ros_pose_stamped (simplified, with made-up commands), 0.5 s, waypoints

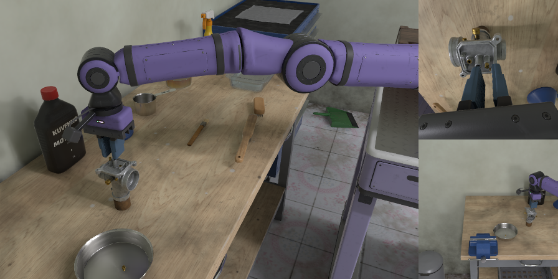R 707 -814 152, 1 0 -100, 13 -99 0, 14. Camera 1234 -332 622, -76 -35 -55, -42 91 -1
pose: {position: {x: 0.7067, y: -0.8143, z: 0.1515}, orientation: {x: 0.998, y: 0.064, z: 0.006, w: 0.001}}
gripper: {position: 0.0143}

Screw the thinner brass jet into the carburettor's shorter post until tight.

pose: {position: {x: 0.7070, y: -0.8173, z: 0.1501}, orientation: {x: 0.984, y: 0.180, z: 0.009, w: 0.009}}
